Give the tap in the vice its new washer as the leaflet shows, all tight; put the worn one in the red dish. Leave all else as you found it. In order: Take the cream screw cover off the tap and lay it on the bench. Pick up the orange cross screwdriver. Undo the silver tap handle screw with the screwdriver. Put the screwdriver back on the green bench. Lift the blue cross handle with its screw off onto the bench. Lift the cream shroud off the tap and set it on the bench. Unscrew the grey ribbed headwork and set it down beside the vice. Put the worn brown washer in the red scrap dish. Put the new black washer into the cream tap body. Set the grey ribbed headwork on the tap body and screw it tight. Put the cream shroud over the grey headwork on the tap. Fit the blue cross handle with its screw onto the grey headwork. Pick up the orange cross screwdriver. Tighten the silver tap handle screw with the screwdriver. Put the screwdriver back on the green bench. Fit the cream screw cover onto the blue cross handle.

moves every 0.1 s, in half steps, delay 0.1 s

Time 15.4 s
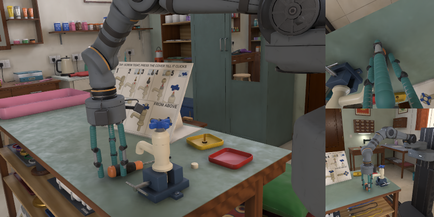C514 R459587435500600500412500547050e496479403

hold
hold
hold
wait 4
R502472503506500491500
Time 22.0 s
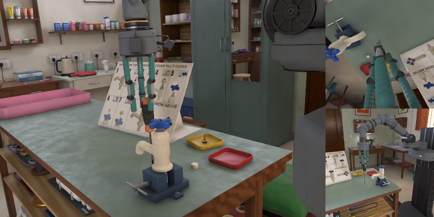C514 R481546449500600498412500547038e516454407

R500464503
R502460499502500499500
R500474500
hold
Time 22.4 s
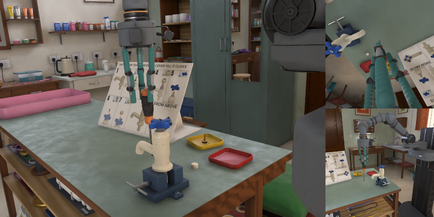C514 R482540450499600500412500547038e517452405

hold
hold
R503484493502532499500
R505470489502566499500
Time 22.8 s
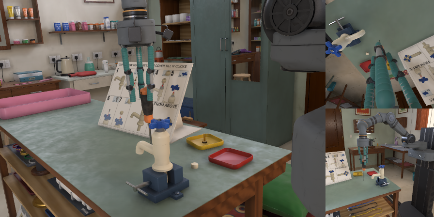C514 R481539450500600500413500549038e517452405

R506458484500588500500
R508456480500598500500
R509452481500606500500
R507452483502606499500
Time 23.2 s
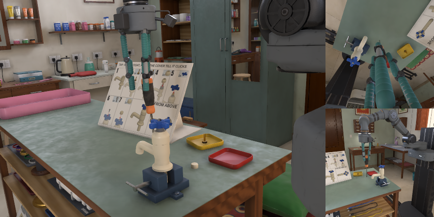C514 R483530446499600500464499593038e518447401

R507452483499608498500
R506454481499608498500
R508454480500608500500
R508454477502608499500
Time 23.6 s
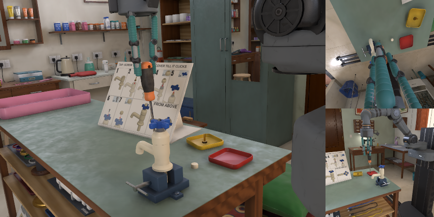C514 R484520442500600500543500590038e519443395

R511454475500608497500
R510456473499608498500
R509458474500606500500
R510460473500606500500
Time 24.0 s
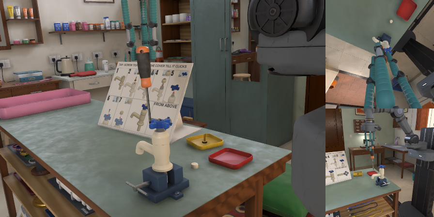C514 R486510437500600500595500531038e520439389

R512460472499606498500e498492470
R512460469499606498500
R513466466500608497500
R513474463500608497500
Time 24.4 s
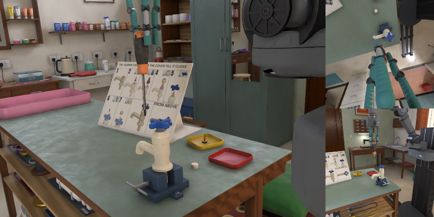C514 R489501431499600500588500453038e520436382

R515482460500608497500
R517486456500608500500
R518492453500606500500
R520494452499608498500
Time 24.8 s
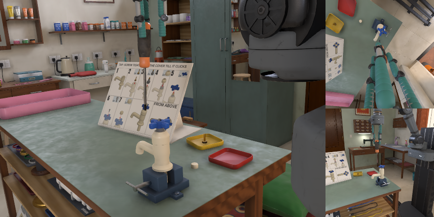C514 R492498422499600500526500404038e522432372

R520496452499608498500
R518498453499604498500
R515508462500582497500
R510518473500558497500
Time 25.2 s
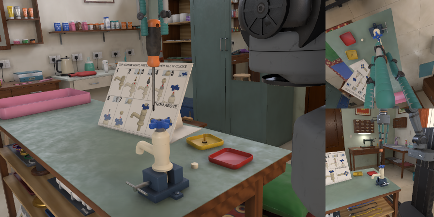C514 R496497412499600500451500413038e524430361

R503516488499530498500
R500506497
hold
hold
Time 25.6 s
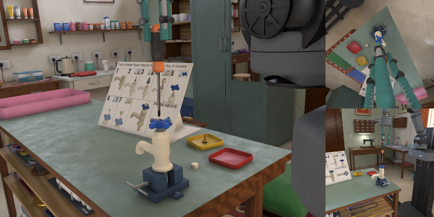C514 R497500409500600500435500424038e524429357

R501504502
R501510504
R501512504
R502510503500492500500
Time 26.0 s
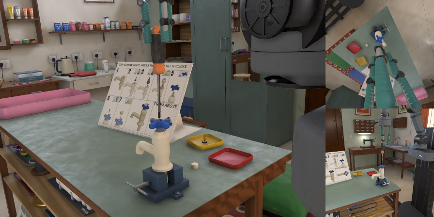C514 R497501410500600500435500424038e524429357

R509506506500452500500
R515506514500408500500
R513506522500386500500
R510504525500382500500
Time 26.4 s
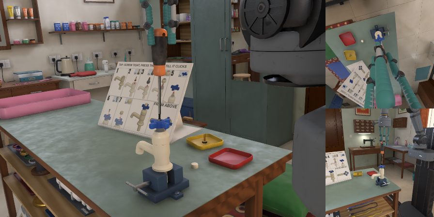C514 R499502412500600500476500403038e525429358

R503504525500382500500e499504523
R499502526500380500500
R492502523502380499500
R489502523502382499500
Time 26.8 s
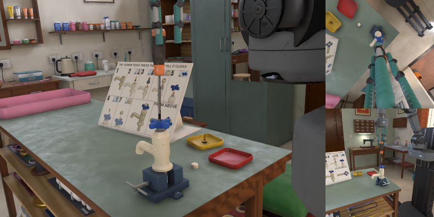C514 R500502417500600499560500420038e526429364

R486502518500382500500
R482502516500380500500
R478502511500382500500
R476502505500382500500
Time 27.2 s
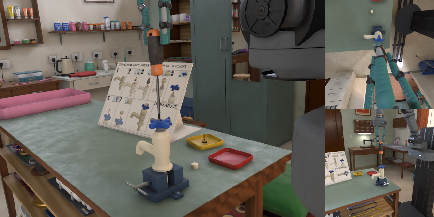C514 R496502421500600500600500496038e526430369

R477502499500380500500
R478502493500380500500
R480502490499382498500
R484502484499380498500e497500500
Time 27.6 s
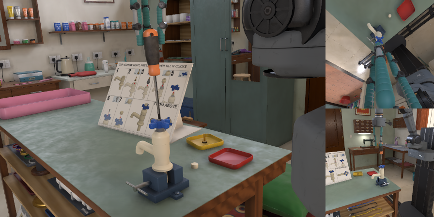C514 R490502420499600500566500575038e525430372

R489502481499380498500e500498493
R492502479502382499500
R499502478500382497500
R505502479500380497500
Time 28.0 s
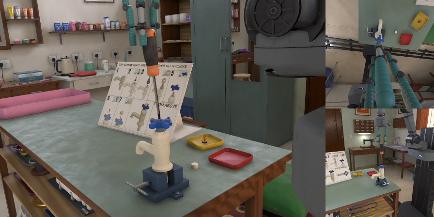C514 R488502415499600500484500599038e526429371

R509502481499380498500
R512502482500388500500
R509504491502430499500
R503504498
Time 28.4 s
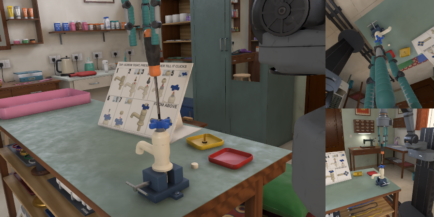C514 R489502411499600500416499555038e531427369

hold
hold
R500496500
R499492498500508500500
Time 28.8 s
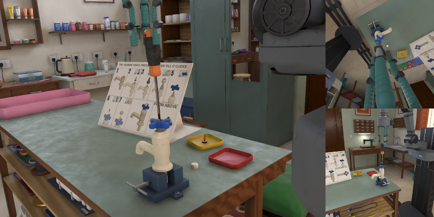C514 R489502410500600500414500551038e531427369

R493488505500548500500
R489492515500592500500
R489496523502614499500
R494500526502618499500
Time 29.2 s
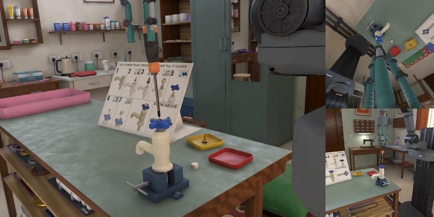C514 R488500412500600500446500584038e529428370

R501500526503618500500
R507500524503618500500
R512498521503618500500e488506501
R516500518500618500500e490506500
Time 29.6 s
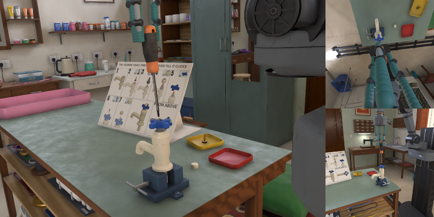C514 R489500418500600500532500595038e526429372

R519500513500616500500
R523500511502616499500
R526500506503618498500
R526500499502616499500
